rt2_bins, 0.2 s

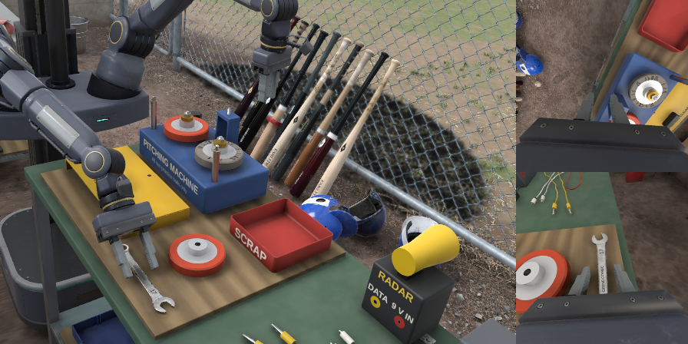R 832 -94 37, 75 4 -66, 5 -100 0, 44. L 581 352 244, -1 0 -100, 37 -93 0, 30. Base. Camera 1578 -410 736, -69 53 -50, 55 83 11

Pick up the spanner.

0 129 128 123 128 128 128 153 128 128 128 128 128 128 185 128 128 128
